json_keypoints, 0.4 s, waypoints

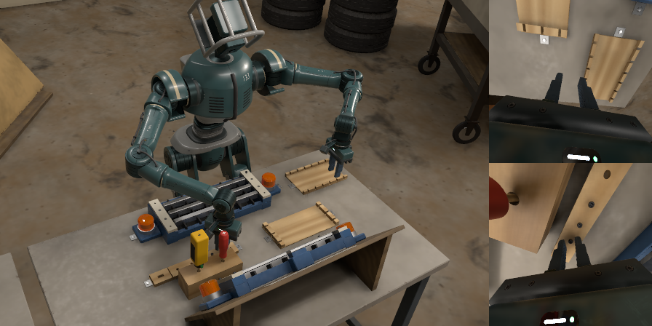R 522 -248 34, 0 0 -100, -77 -64 0, 18. L 460 262 130, 0 0 -100, -99 10 0, 30. Base. Camera 1508 -858 1296, -65 44 -61, 52 85 7
{"right": {"points": [523.0, -248.4, 154.2, 537.1, -236.1, 34.1, 507.8, -260.2, 34.2]}, "left": {"points": [459.4, 261.9, 250.3, 434.7, 264.9, 130.3, 484.8, 259.7, 130.4]}, "base": [0.0, 0.0, 0.000]}

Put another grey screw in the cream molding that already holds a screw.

{"right": {"points": [523.0, -248.6, 148.5, 537.2, -236.3, 28.5, 507.9, -260.4, 28.5]}, "left": {"points": [459.4, 262.0, 250.4, 434.6, 265.0, 130.3, 484.7, 259.8, 130.4]}, "base": [0.0, 0.1, 0.000]}
